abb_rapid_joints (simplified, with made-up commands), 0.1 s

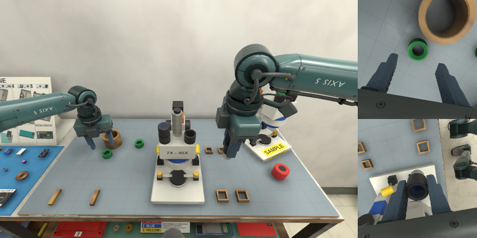R joints 101 42 -88 117 -80 94 -13, 387 -140 1033, 1 0 -100, -100 3 -1, 29. L joints 88 42 -101 76 -89 77 -133, 551 278 885, 1 0 -100, 23 -97 0, 57. Torso joints 394. Base. Head -2 38. Camera 116 -3 1335, 79 -3 -61, -3 -100 0
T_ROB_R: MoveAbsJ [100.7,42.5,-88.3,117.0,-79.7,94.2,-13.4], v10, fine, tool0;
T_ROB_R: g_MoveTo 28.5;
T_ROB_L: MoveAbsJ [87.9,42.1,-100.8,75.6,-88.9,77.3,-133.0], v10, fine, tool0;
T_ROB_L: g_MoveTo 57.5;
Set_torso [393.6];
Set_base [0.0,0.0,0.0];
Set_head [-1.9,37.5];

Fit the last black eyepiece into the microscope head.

T_ROB_R: MoveAbsJ [104.6,35.0,-85.3,110.3,-75.3,97.8,-11.4], v400, fine, tool0;
T_ROB_R: g_MoveTo 16.3;
T_ROB_L: MoveAbsJ [87.9,42.2,-100.8,75.6,-88.9,77.4,-133.0], v10, fine, tool0;
